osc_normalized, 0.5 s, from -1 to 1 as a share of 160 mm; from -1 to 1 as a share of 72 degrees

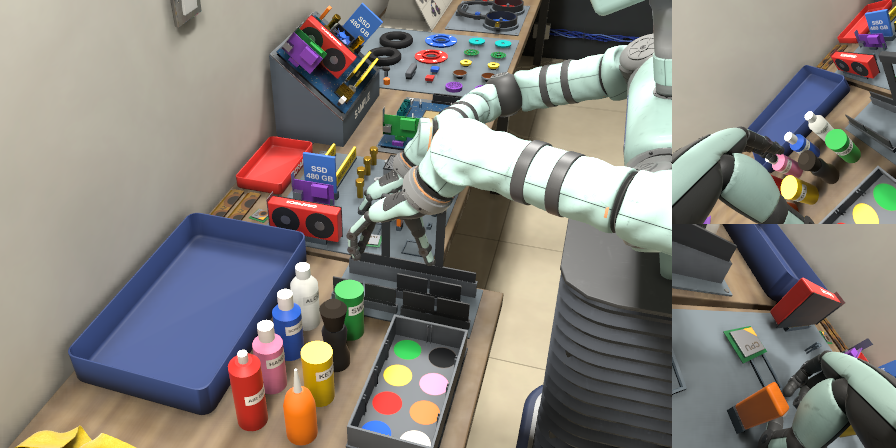R 557 26 -2, 0 0 -100, 93 36 0, 12, tips 14 22 90, 14 56 92, 5 36 62. L 425 408 233, -6 0 -100, -100 -1 6, 81, tips 13 10 103, 18 -89 104, 3 -90 105. Base. Camera 216 1151 841, 30 -76 -58, -94 -34 -4

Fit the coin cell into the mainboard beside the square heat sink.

[0.000, 0.000, 0.000, 0.000, 0.000, 0.000, 0.80, 0.000, 0.000, 0.000, -0.001, -0.020, -0.002, 0.000, 0.000, 0.000, 0.000, 0.000, 0.000, 0.000, 0.000, 0.000, -1.00, 0.000, 0.000, 0.000, 0.000, 0.000, 0.000, 0.000, 0.000, 0.000, 0.000, 0.000, 0.000]
